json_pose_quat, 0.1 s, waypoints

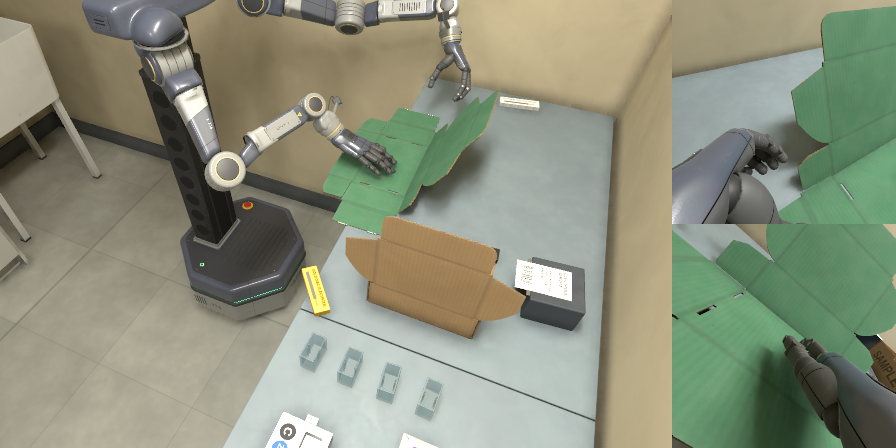R 538 -27 859, 21 -1 -98, 98 1 21, 25, tips 55 104 75, 27 143 96, 5 144 111, -18 145 97, -39 121 88. L 688 237 1005, -25 -54 -80, -97 19 17, 69, tips 15 -5 125, 21 -89 125, 4 -89 125, -12 -90 121, -28 -92 108. Base. Camera 880 -1022 1783, -26 61 -74, 92 40 0
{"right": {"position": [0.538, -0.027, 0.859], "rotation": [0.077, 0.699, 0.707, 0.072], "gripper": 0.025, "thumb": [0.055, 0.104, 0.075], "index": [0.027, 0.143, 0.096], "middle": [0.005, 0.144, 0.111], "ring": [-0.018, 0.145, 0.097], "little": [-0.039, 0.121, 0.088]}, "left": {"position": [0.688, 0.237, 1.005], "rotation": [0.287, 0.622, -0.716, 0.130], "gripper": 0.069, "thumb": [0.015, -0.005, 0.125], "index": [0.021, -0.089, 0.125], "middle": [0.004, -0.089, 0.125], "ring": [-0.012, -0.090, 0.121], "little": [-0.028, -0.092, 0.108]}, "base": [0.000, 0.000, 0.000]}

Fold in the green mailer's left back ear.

{"right": {"position": [0.536, -0.027, 0.852], "rotation": [0.059, 0.702, 0.708, 0.056], "gripper": 0.011, "index": [0.027, 0.143, 0.097], "middle": [0.005, 0.132, 0.120], "little": [-0.040, 0.123, 0.085]}, "left": {"position": [0.693, 0.238, 1.001], "rotation": [0.234, 0.626, -0.740, 0.082], "gripper": 0.070, "thumb": [0.015, -0.004, 0.125]}}
